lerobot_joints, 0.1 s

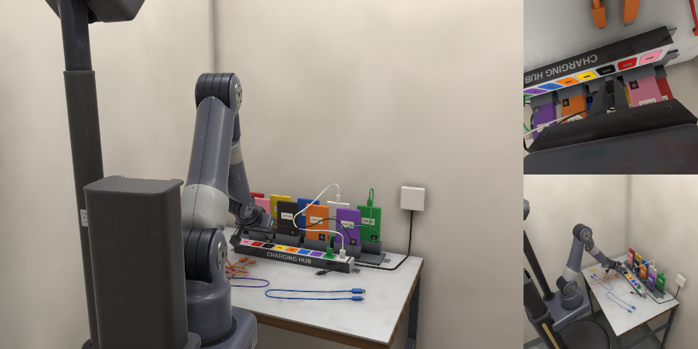R joints -2 35 114 29 -20 -20, 559 -16 75, 75 -14 -65, 18 98 0, 15. Torso joints 494. Base. Camera -804 -391 590, 94 27 -22, 27 -96 -1
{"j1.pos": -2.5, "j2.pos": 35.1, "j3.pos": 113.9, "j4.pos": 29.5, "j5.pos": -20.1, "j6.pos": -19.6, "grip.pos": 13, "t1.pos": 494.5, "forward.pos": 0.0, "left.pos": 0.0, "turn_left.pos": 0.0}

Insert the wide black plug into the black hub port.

{"j1.pos": -2.5, "j2.pos": 35.3, "j3.pos": 113.9, "j4.pos": 29.6, "j5.pos": -20.0, "j6.pos": -19.9, "grip.pos": 0, "t1.pos": 494.5, "forward.pos": 0.0, "left.pos": -0.1, "turn_left.pos": 0.0}
